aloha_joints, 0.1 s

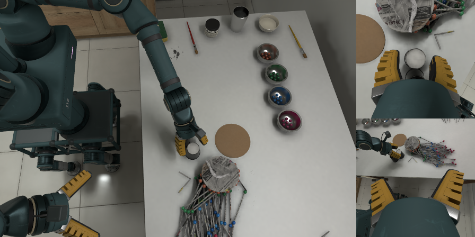R joints 42 -8 -17 128 55 40 66, 350 -478 335, 72 12 -68, 17 -99 0, 87. L joints -12 87 36 66 111 -26 4, 602 -292 63, 23 -54 -81, -92 -40 1, 59. Torso joints 95. Camera 527 -518 896, 4 37 -93, 100 -9 1
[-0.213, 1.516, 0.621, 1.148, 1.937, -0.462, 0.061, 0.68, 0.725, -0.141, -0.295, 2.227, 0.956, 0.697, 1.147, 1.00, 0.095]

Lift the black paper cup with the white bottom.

[-0.224, 1.561, 0.632, 1.088, 1.940, -0.469, 0.032, 0.67, 0.725, -0.141, -0.295, 2.227, 0.955, 0.697, 1.147, 1.00, 0.095]
